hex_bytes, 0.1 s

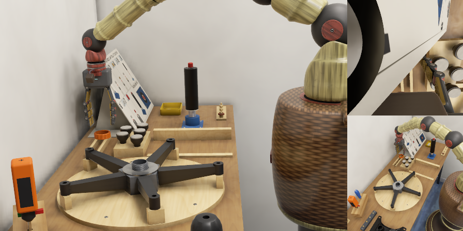R -277 496 1703, 0 100 0, 99 0 -10, 68. Base. Camera 582, -1 28 96, 100 4 0

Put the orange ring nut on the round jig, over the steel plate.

7FE7FD83E8008008007CF800800800
